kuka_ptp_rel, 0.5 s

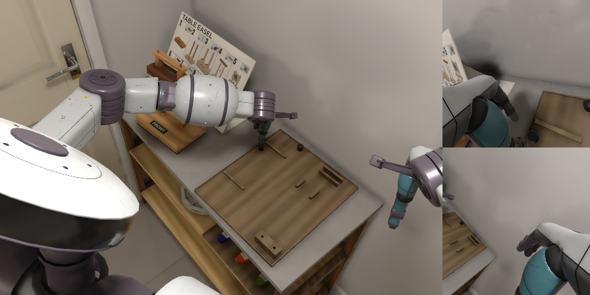R joints 10 111 12 127 81 -54 50, 576 -388 421, 0 0 -100, 100 0 0, 119, tips 21 -14 152, 30 130 154, 6 130 155. L joints 93 23 -94 75 45 -78 95, 858 73 84, -5 -3 -100, -84 -54 6, 17, tips 22 -32 153, 23 -84 155, 9 -54 93. Torso joints 521. Base. Camera -27 -307 1129, 55 34 -76, 52 -86 0

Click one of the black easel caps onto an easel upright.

R: PTP_REL {A1 -0.03, A2 -0.04, A3 -0.04, A4 -0.06, A5 0.01, A6 0.04, A7 -0.08}
L: PTP_REL {A1 -1.63, A2 -1.32, A3 -0.10, A4 -2.23, A5 -1.16, A6 1.09, A7 0.33}
L: GRIP(16.6)
